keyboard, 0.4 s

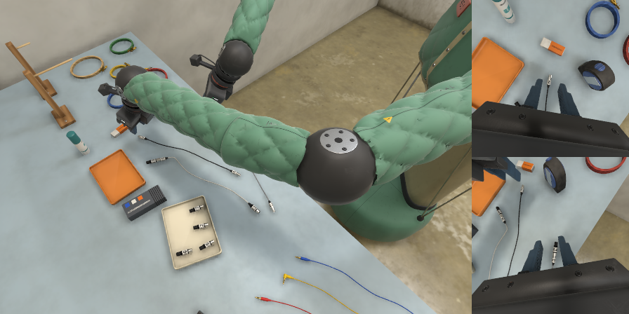R -124 633 599, -52 85 5, 9 0 100, 32. L -324 655 545, -31 94 16, 47 0 88, 32. Camera 1527, -3 84 54, 100 3 0

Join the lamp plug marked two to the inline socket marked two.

L> a1 f12 w1 q1 x14
